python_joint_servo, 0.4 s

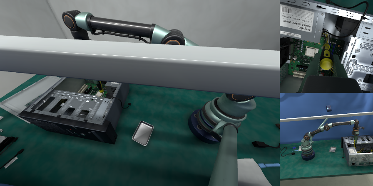R joints -39 60 26 91 168, 458 366 963, 4 3 -100, -77 64 -1, 25. Camera 44 413 1256, 54 -40 -74, -60 -80 0
arm.servo_j([-0.675, 1.048, 0.462, 1.584, 2.934])
arm.gripper.move(0.025)

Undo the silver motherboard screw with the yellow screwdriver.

arm.servo_j([-0.675, 1.037, 0.498, 1.565, 2.932])
arm.gripper.move(0.016)
